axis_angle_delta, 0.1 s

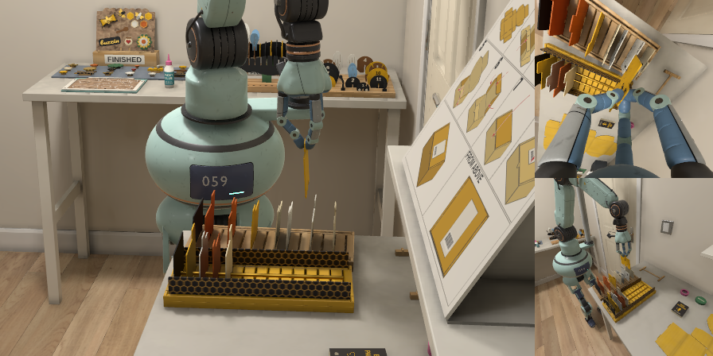R 463 112 236, 2 5 -100, 25 97 5, 0, tips 0 -8 146, 6 4 145, -5 4 146. Base. Camera 1928 -191 689, -93 15 -33, 15 99 1

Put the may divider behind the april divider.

position: 3.3 -3.9 0.0; rotation: -0.82 0.35 0.45 1.2; gripper: 0.6; thumb: 0.0 1.6 -0.9; index: -1.7 -1.1 -1.2; middle: 1.6 -1.2 -1.3
